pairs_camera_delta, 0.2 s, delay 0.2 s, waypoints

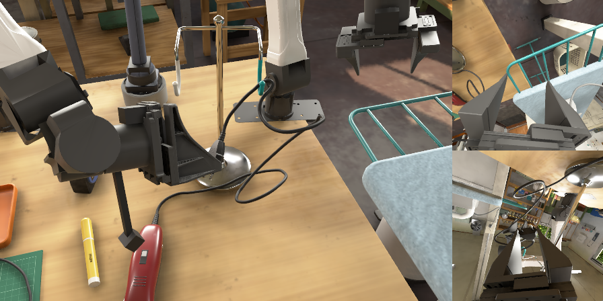R -26 21 550, 85 -16 50, -52 -14 84, 34. L 249 -132 616, 19 82 54, 93 3 -36, 75. Camera 1288, 0 -70 -71

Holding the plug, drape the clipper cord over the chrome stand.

R: position x=+5 y=+8 z=+11 rotation rx=-1.1 ry=-0.8 rz=+0.3 grip=-3 | L: position x=+0 y=+0 z=+0 rotation rx=-0.3 ry=-0.2 rz=-0.2
